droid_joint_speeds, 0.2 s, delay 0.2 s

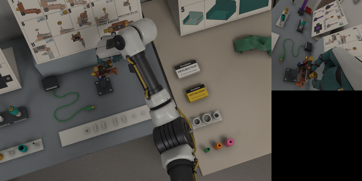R joints 46 39 59 59 -90 -53, 554 -479 241, 0 2 -100, 78 63 1, 6, tips 8 31 124, 23 60 125, 7 44 69, -10 41 62, -22 41 56. Torso joints 451. Base. Camera 200 -209 1327, 19 -22 -96, -75 -66 0

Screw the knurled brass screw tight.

[0.00, 0.00, 0.00, 0.00, 0.00, 0.00, 1.00, 0.037, 0.035, -0.004, -0.018, -0.035, -0.014, 0.000, 0.000, 0.000, 0.000, 0.000, 0.000, 0.000, 0.000, 0.000, 0.000, 0.000, 0.000, 0.00]
